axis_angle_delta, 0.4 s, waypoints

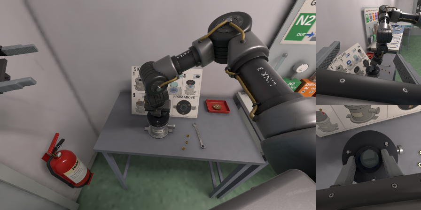R 564 -187 148, 38 -17 -91, -42 -91 0, 51. L 554 181 476, 0 -100 4, -94 -1 -34, 110. Base. Camera 128 -28 635, 69 -25 -68, -34 -94 0

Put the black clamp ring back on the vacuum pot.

right position: 0.0 0.0 -0.9; rotation: -0.45 -0.87 0.18 0.1; gripper: 4.2
left position: 0.0 0.0 0.0
base: 0.0 0.0 0.0
